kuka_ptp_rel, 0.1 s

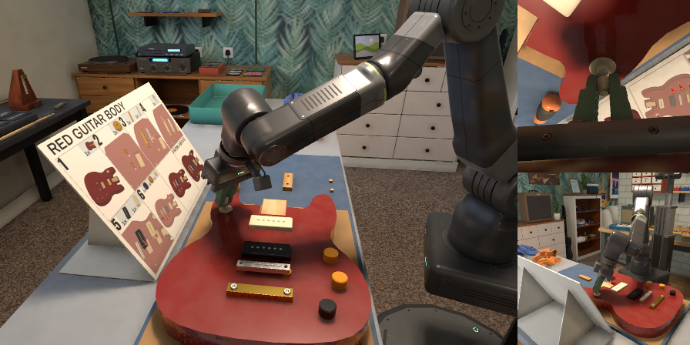R joints -40 42 71 -24 59 -102, 615 281 80, 35 -17 -92, 46 89 0, 11. Torso joints 338. Camera 307 824 471, 34 -82 -47, -92 -39 0

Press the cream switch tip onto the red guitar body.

PTP_REL {A1 0.00, A2 0.16, A3 0.16, A4 -0.08, A5 -0.29, A6 0.15}
GRIP(0.0)
